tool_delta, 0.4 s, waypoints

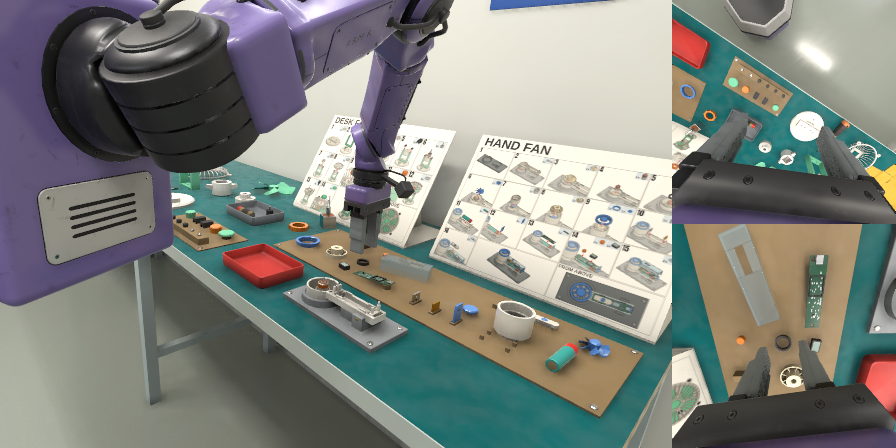R 76 298 801, 0 100 0, -61 0 -79, 40. L -406 12 969, 0 100 0, -91 0 42, 94. Base. Camera 342, 2 31 95, 100 -6 0

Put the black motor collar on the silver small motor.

R500498530500500500500 L500500500 B500500500
